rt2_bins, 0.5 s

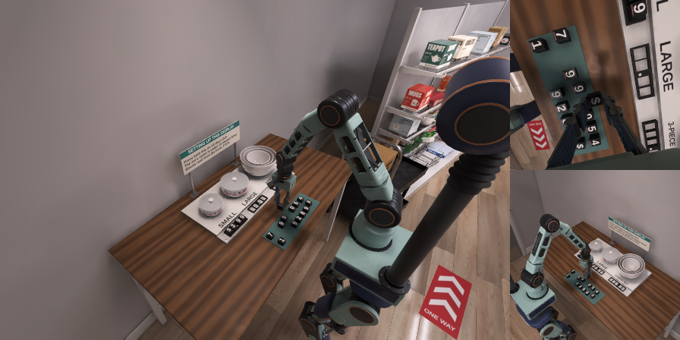R 430 -52 81, 0 0 -100, 100 1 0, 29. Base. Camera 50 694 944, 46 -63 -62, -81 -59 1

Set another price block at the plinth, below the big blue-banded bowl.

0 202 167 130 128 128 126 210 128 128 128
